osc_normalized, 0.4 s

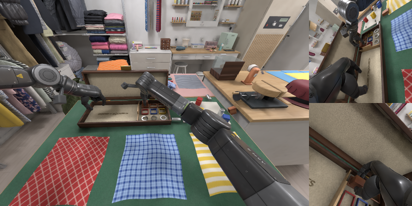R 685 28 853, 0 0 -100, 100 -1 0, 31, tips 15 24 124, 24 70 126, 7 69 126, -10 41 59, -22 39 53. L 569 260 927, 15 10 -98, -57 82 -1, 26, tips 15 -19 124, 15 -75 125, 6 -43 74, -10 -40 66, -21 -39 59. Base. Head -3 30. Camera 171 -3 1270, 77 -4 -64, -5 -100 1

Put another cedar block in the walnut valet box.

[-0.005, -0.003, 0.140, 0.000, 0.000, 0.000, 0.36, 0.000, 0.000, 0.000, 0.000, 0.000, 0.000, 0.000, 0.000, 0.000, 0.001, -0.007, 0.035, -0.002, 0.001, 0.015, 0.000, 0.000, 0.000, 0.000, 0.000, 0.000, 0.47, 0.000, 0.000, 0.000, 0.000, 0.000, 0.000, 0.000, 0.000, 0.000, 0.000, 0.000, 0.000, 0.000, 0.000, 0.000, 0.000, 0.000, 0.000, 0.000, 0.000]
